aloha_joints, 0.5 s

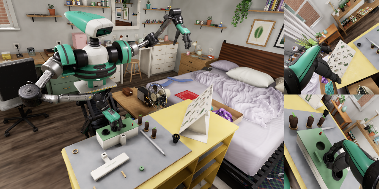R joints 61 51 -84 125 33 -61 53, 402 -58 908, 1 0 -100, 87 49 1, 33, tips 15 22 124, 24 68 125, 6 71 125, -10 43 56, -22 42 51. L joints 25 103 21 94 103 -94 8, 368 469 1359, 0 0 -100, -100 0 0, 96, tips 15 12 123, 24 -105 124, 6 -106 125, -10 -40 66, -21 -39 59. Torso joints 327. Base. Camera 1116 -424 1583, -69 54 -48, 59 80 6
[0.431, 1.802, 0.365, 1.637, 1.799, -1.644, 0.145, 1.00, 0.015, 0.012, 0.123, 0.024, -0.105, 0.124, 0.006, -0.106, 0.125, -0.010, -0.040, 0.066, -0.021, -0.039, 0.059, 1.057, 0.886, -1.468, 2.176, 0.575, -1.059, 0.931, 0.34, 0.015, 0.022, 0.124, 0.024, 0.068, 0.125, 0.006, 0.071, 0.125, -0.010, 0.043, 0.056, -0.022, 0.042, 0.051, 0.327, 0.000, 0.000, 0.000]

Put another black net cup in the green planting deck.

[0.439, 1.733, 0.316, 1.653, 1.722, -1.629, 0.183, 1.00, 0.015, 0.012, 0.123, 0.023, -0.106, 0.124, 0.006, -0.106, 0.125, -0.010, -0.040, 0.066, -0.021, -0.039, 0.060, 1.057, 0.884, -1.469, 2.173, 0.575, -1.060, 0.931, 0.18, 0.016, 0.037, 0.121, 0.023, 0.061, 0.124, 0.007, 0.062, 0.123, -0.011, 0.042, 0.056, -0.022, 0.042, 0.051, 0.326, 0.000, 0.000, 0.000]
